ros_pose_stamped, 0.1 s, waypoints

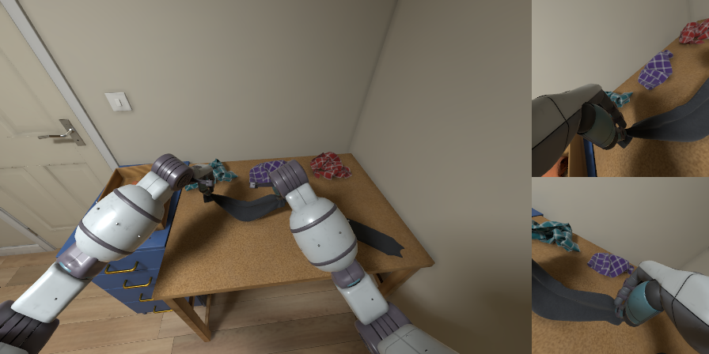R 697 -117 936, 9 -2 -100, 98 -20 9, 0, tips 21 52 151, 29 69 154, 6 66 152. L 753 165 934, 9 -1 -100, -98 19 -9, 0, tips 21 -53 151, 29 -69 154, 6 -65 152. Base. Head -6 41. Camera 167 -9 1505, 75 -8 -66, -10 -99 0
right_pose: {position: {x: 0.6965, y: -0.1168, z: 0.9360}, orientation: {x: 0.773, y: 0.633, z: 0.027, w: 0.034}}
right_gripper: {position: 0.0000}
right_thumb: {thumb_x: 0.0209, thumb_y: 0.0524, thumb_z: 0.1510}
right_index: {index_x: 0.0294, index_y: 0.0688, index_z: 0.1538}
right_middle: {middle_x: 0.0062, middle_y: 0.0661, middle_z: 0.1524}
left_pose: {position: {x: 0.7526, y: 0.1645, z: 0.9340}, orientation: {x: -0.636, y: 0.770, z: -0.032, w: 0.034}}
left_gripper: {position: 0.0000}
left_thumb: {thumb_x: 0.0214, thumb_y: -0.0527, thumb_z: 0.1509}
left_index: {index_x: 0.0292, index_y: -0.0693, index_z: 0.1542}
left_middle: {middle_x: 0.0059, middle_y: -0.0652, middle_z: 0.1525}
base: {forward: 0.0000, left: 0.0000, turn_left: 0.000}
head: {pan: -0.101, tilt: 0.720}

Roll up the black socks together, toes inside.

right_pose: {position: {x: 0.6774, y: -0.1142, z: 0.9232}, orientation: {x: 0.769, y: 0.630, z: 0.067, w: 0.082}}
right_thumb: {thumb_x: 0.0244, thumb_y: 0.0705, thumb_z: 0.1437}
right_index: {index_x: 0.0290, index_y: 0.0538, index_z: 0.1477}
right_middle: {middle_x: 0.0065, middle_y: 0.0617, middle_z: 0.1503}
left_pose: {position: {x: 0.7325, y: 0.1665, z: 0.9208}, orientation: {x: -0.632, y: 0.768, z: -0.077, w: 0.071}}
left_thumb: {thumb_x: 0.0239, thumb_y: -0.0713, thumb_z: 0.1430}
left_index: {index_x: 0.0288, index_y: -0.0543, index_z: 0.1478}
left_middle: {middle_x: 0.0063, middle_y: -0.0626, middle_z: 0.1509}
base: {forward: 0.0000, left: -0.0002, turn_left: 0.000}
head: {pan: -0.114, tilt: 0.722}
